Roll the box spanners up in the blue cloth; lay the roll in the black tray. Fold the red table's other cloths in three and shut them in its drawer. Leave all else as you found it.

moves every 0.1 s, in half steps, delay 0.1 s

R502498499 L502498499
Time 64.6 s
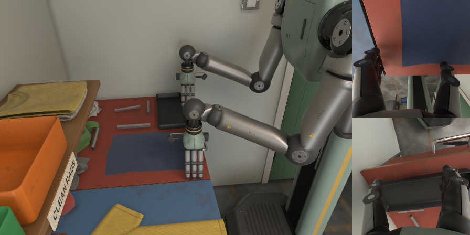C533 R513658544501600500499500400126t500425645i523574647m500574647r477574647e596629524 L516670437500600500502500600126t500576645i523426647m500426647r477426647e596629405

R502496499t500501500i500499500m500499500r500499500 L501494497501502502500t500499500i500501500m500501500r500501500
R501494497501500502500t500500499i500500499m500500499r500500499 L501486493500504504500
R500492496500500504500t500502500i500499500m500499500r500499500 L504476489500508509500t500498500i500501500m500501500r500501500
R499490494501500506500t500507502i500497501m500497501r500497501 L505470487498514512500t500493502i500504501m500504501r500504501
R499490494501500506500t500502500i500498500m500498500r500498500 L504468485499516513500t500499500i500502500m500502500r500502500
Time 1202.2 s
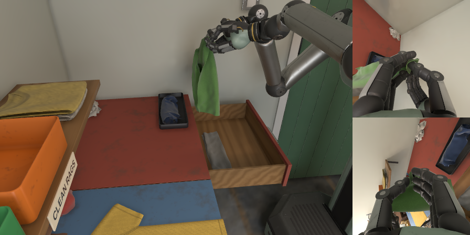C533 R531582514412547489540584536005t500488645i523510647m500511646r477511647e618635525 L533570486416530545502419559000t500501640i523501643m500487648r477502643e603548378

R504498499t500499500i500502500m500502501r500501500 L491490499506494500500
Rt500497500i500504500m500504501r500504500 L492492501506494498500
Rt500499500i500502500m500502500r500502500 L492492501504494499500
R506498500t500496500i500505500m500505500r500505500 L489490499502494499500
R511496503t500499500i500501500m500501500r500501500 L489490499503494501500
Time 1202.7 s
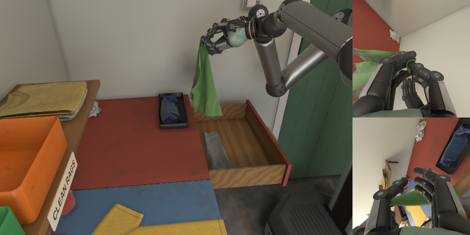C533 R531582514412547489540584536014t500483645i523515647m500515647r477515647e618635525 L529568486413529541498417555000t500501640i523501643m500487648r477502643e602548381

R521494506506496506500t500496500i500504500m500504500r500504500 L489492499504494501500
R526492510514494512500t500499500i500501500m500501500r500501500 L487494500504494499500
R531494511518492515500t500496500i500504500m500504500r500504500 L487492500502494499500
R529498512519492515500t500499500i500501500m500501500r500501500 L489490499503494501500
R523502505521492514500t500496500i500504500m500504500r500504500 L489490499503494501500
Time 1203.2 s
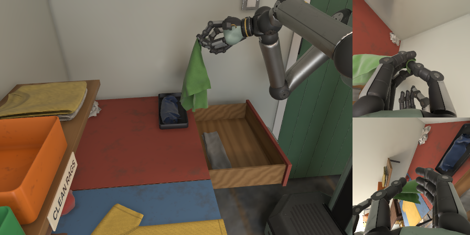C533 R537581517409540489530582548021t500480645i523519647m500519647r477519647e624640523 L525566487411528537495415553000t500501640i523501643m500487648r477502643e601547385

R514506498523494513500t500493500i500506500m500506500r500506500 L487492500504494501500
R508512491523498513500t500491500i500509500m500509500r500509500 L487492500
R503516489523498512500t500499500i500501500m500501500r500500499 L489492499502496499500
R500518487523498512500t500499500i500501500m500501500r500501500 L489492499502494499500
R499518485523498512500t500497500i500503500m500503500r500503500 L489492499504494501500
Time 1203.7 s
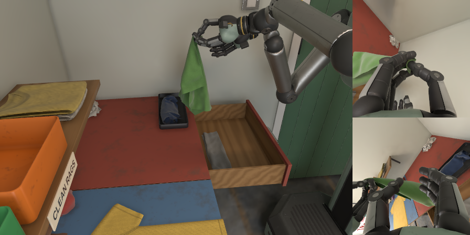C533 R538584515405532492520574565033t500474645i523525647m500525647r477525646e632645525 L521564487410528534492414551000t500501640i523501643m500487648r477502643e601547387

R499518485525498511500t500495500r500505500 L487490500504494501500
R499518484525496511500t500499500i500501500m500501500r500501500 L487492500502494499500
R499516484523496512500t500497500i500502500m500502500r500502500 L489492499502494499500
R500516479521496512500i500502500m500502500r500502500 L491492499503494501500
R500518479523496512500r500502500e470400655 L489490499503494501500
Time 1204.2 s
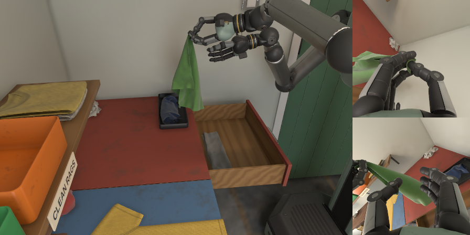C533 R537589512403523497511559580039t500471645i523528647m500528647r477528647e638643551 L517563487408527529489413548000t500501640i523501643m500487648r477502643e600547391

R501520483525496511500t500500499i500501500m500501500r500501500e456392611 L487492500504496499500
R501522485525498511500t500499500i500501500m500501500r500501500e456416558 L487492498504496499500
R501522485525498511500e468458517 L488492495504494501500
R501520485524498509500t500498500i500501500m500501500r500501500e484492495 L490492495503494501500
R500518487524498509500e494506489 L491490499503494501500
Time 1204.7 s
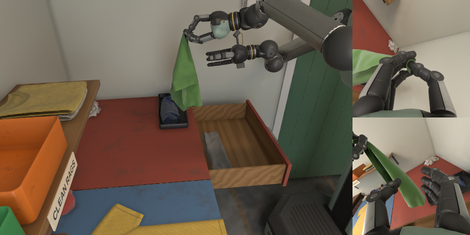C533 R536595508401512498503540592042t500469645i523529647m500529647r477529647e629620577 L512561487407527525487411544000t500501640i523501643m500487648r477502643e599547394

R500516487523498512500e499508490 L492490501503494501500
R500516487521498512500i500501500m500501500r500501500e502508493 L492492501502496499500
R500512487515498508500e502506493 L491492497502496499500
R501510489512500505500e501504496 L494494496
R504504492508500504500e499502498
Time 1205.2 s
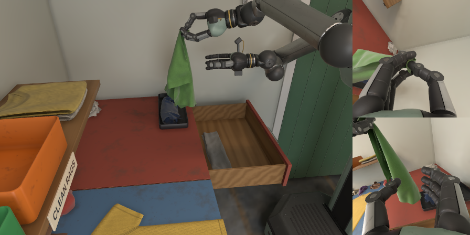C533 R535599506400504498499522598045t500468645i523530647m500530647r477530647e629622575 L509559487406526522485411542000t500501640i523501643m500487648r477502643e599546398

R503500495
L504498499
hold
hold
hold
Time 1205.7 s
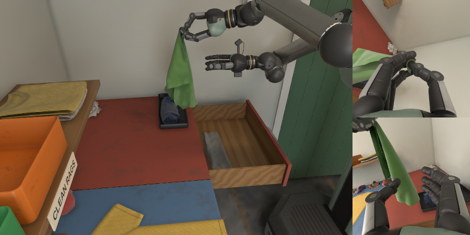C533 R535600506400503498499521598045t500468645i523530647m500530647r477530647e629622575 L509559487406526522485411542000t500501640i523501643m500487648r477502643e599546398

hold
hold
R505498496 L503496497
L503496495
hold
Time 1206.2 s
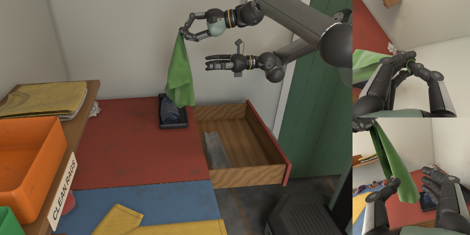C533 R536600505400503498499521598045t500468645i523530647m500530647r477530647e629622575 L509559487406526522485411542000t500501640i523501643m500487648r477502643e599546397

hold
hold
L504498499
hold
hold
